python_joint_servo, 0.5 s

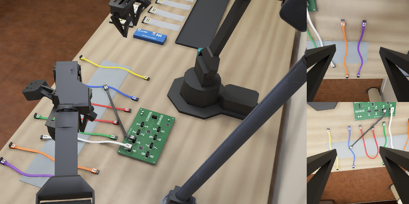R joints 31 -18 92 2 106 35, 272 -332 307, -3 2 -100, 5 100 2, 64. L joints 65 43 31 0 109 63, 285 -6 186, -2 4 -100, 2 100 4, 66. Camera -62 579 966, 19 -69 -70, -94 -32 7
right.servo_j([0.545, -0.306, 1.613, 0.040, 1.851, 0.606])
right.gripper.move(0.064)
left.servo_j([1.127, 0.747, 0.545, 0.004, 1.897, 1.105])
left.gripper.move(0.066)

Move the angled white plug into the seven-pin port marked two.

right.servo_j([0.841, -0.278, 1.860, 0.040, 1.568, 0.882])
right.gripper.move(0.040)
left.servo_j([1.080, 0.503, 0.960, 0.004, 1.721, 1.063])
